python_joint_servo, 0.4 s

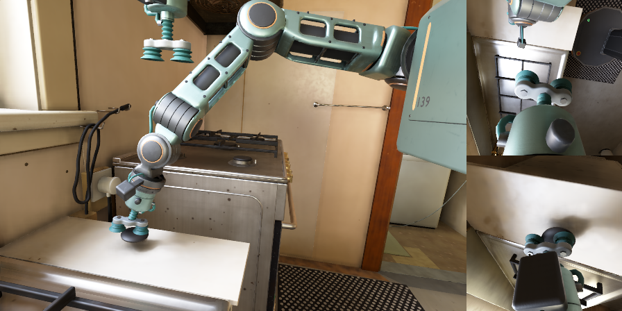R joints 103 -8 24 73 19 -7 74, 659 -43 35, 35 11 -93, -88 -30 -37, 0. L joints 146 2 42 96 34 -48 91, 524 45 364, 4 -6 -100, -99 11 -5, 40. Torso joints 731. Camera 364 379 304, 17 -97 -20, -98 -18 5
right.servo_j([1.790, -0.142, 0.424, 1.270, 0.332, -0.131, 1.293])
right.gripper.move(0.000)
left.servo_j([2.544, 0.032, 0.727, 1.679, 0.594, -0.841, 1.582])
left.gripper.move(0.040)
torso.move(0.731)

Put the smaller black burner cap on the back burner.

right.servo_j([1.968, -0.025, 0.444, 1.449, 0.366, -0.091, 1.354])
left.servo_j([2.543, 0.031, 0.727, 1.677, 0.594, -0.842, 1.582])
